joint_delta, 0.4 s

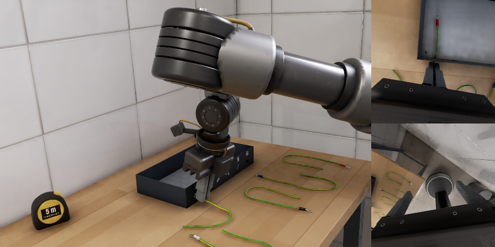R joints 150 -10 -132 81 -42 66 -172, 489 15 1131, 0 0 -100, 0 -100 0, 110. L joints 19 111 -30 130 -66 -5 -18, 317 580 875, 20 17 -97, 63 -78 0, 3. Torso joints 619. Camera -516 699 1298, 95 -10 -29, -13 -99 -6

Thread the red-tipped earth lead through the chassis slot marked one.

L500499501493500503494523
